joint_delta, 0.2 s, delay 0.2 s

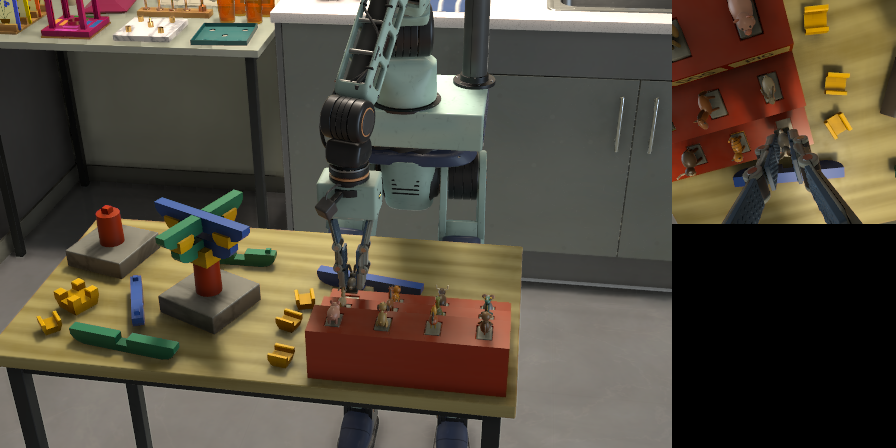R joints -11 40 -19 99 17 44 -15, 539 -23 83, -1 0 -100, -2 -100 0, 15. Torso joints 344. Base. Camera 1847 224 927, -85 -18 -49, -19 98 -3

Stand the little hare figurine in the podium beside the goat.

R507516506501505479494485 B500500500
